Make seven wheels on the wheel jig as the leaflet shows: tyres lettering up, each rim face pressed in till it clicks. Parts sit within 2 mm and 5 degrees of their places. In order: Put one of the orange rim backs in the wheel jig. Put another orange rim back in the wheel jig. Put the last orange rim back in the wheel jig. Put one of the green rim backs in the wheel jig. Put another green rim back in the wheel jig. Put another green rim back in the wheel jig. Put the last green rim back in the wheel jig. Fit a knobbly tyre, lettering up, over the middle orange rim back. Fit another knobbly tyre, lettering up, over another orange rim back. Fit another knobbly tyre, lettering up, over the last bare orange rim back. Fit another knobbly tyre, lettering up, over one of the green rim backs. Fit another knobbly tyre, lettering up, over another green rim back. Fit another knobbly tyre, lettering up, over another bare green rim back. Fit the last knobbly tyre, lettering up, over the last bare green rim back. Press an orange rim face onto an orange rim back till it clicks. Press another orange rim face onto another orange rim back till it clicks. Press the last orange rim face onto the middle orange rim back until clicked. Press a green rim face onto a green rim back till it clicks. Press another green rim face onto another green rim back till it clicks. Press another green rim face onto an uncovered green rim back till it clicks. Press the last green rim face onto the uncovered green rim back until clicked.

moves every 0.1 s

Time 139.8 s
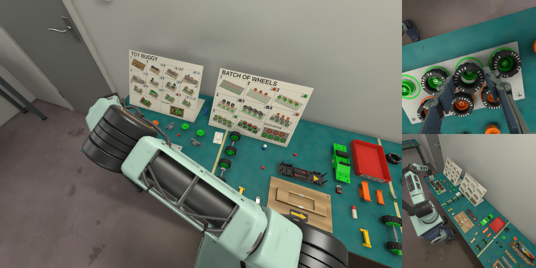C556 R425679351500600500407500536054e467564288

R499509500
R499509500
R500508500
R500508500
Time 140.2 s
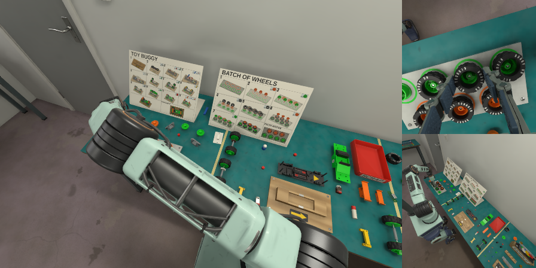C556 R425683351500600500407500536054e466566289

R500505500
hold
R500501500
hold
R500501500499499500510
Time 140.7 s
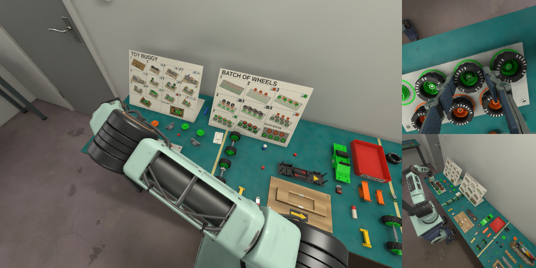C556 R425684351500600500407500536054e466567289

R500501500500499500508
R500501500500500500500
R500500500
R500499500
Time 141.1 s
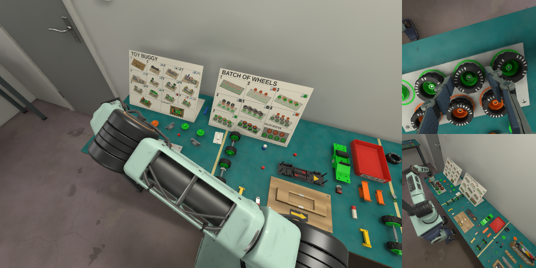C556 R425684351500600500406500535063e466567289

R500493500
R500485500
R503475500500503499500
R508467500500505499500
